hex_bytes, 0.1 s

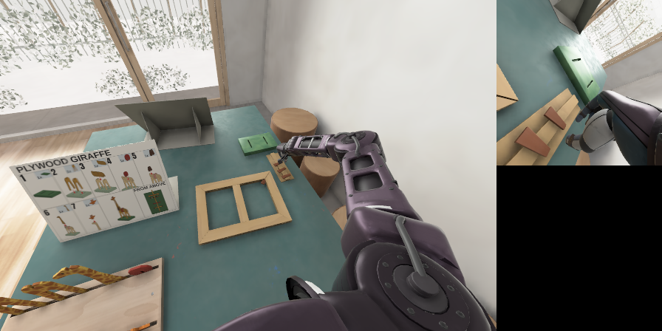R 174 600 586, 23 97 12, -44 -1 90, 14, tips 12 21 105, 12 58 105, 5 36 63, -8 33 56, -17 33 50. Base. Head -24 48. Camera 1445, 0 75 67, 100 0 0

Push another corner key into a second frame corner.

8867FE7FA7F28037CDD50800800800800800800800800800800800800800800800800800800800800
